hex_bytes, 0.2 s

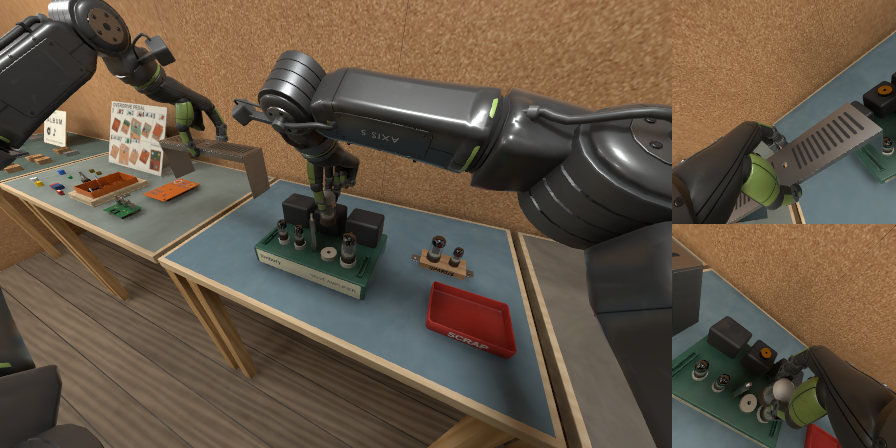R -16 231 389, 0 100 -1, 41 0 91, 23, tips 15 26 124, 24 64 125, 8 65 125, -10 42 57, -21 40 52. L -289 162 511, 0 100 0, -41 0 -91, 51, tips 15 -13 125, 24 -79 125, 6 -80 125, -10 -43 55, -22 -42 51. Camera 446, 0 60 80, 100 0 0

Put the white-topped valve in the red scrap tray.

7FD80371B800800800E948008008008008008008008008008008008008008008008008008008008008009EF800800800800800800800800800800800800800800800
